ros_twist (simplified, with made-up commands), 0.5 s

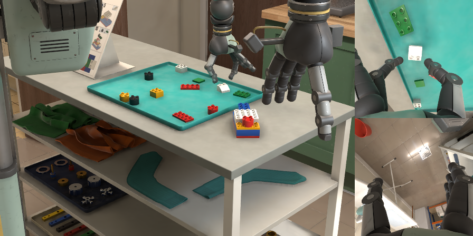R 383 -550 345, 0 0 -100, 0 100 0, 126, tips 0 -75 145, 23 74 147, 0 74 147, -23 74 147. L 625 394 54, 4 1 -100, -98 -18 -4, 42, tips 0 31 145, 23 -103 129, 0 -30 147, -23 -102 130. Base. Camera -42 -1297 702, 26 88 -40, 96 -29 -1

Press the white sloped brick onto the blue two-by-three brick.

right_twist: {linear: {x: 0.000, y: 0.000, z: 0.000}, angular: {x: 0.00, y: 0.00, z: 0.00}}
right_gripper: {position: 0.126}
right_thumb: {thumb_x: 0.000, thumb_y: 0.000, thumb_z: 0.000}
right_index: {index_x: 0.000, index_y: 0.000, index_z: 0.000}
right_middle: {middle_x: 0.000, middle_y: 0.000, middle_z: 0.000}
right_ring: {ring_x: 0.000, ring_y: 0.000, ring_z: 0.000}
left_twist: {linear: {x: -0.002, y: -0.001, z: -0.048}, angular: {x: 0.00, y: 0.00, z: 0.03}}
left_gripper: {position: 0.043}
left_thumb: {thumb_x: 0.000, thumb_y: 0.000, thumb_z: 0.000}
left_index: {index_x: 0.000, index_y: 0.000, index_z: 0.000}
left_middle: {middle_x: 0.000, middle_y: 0.000, middle_z: 0.000}
left_ring: {ring_x: 0.000, ring_y: 0.000, ring_z: 0.000}
cmd_vel: {linear: {x: 0.000, y: 0.000}, angular: {z: 0.000}}
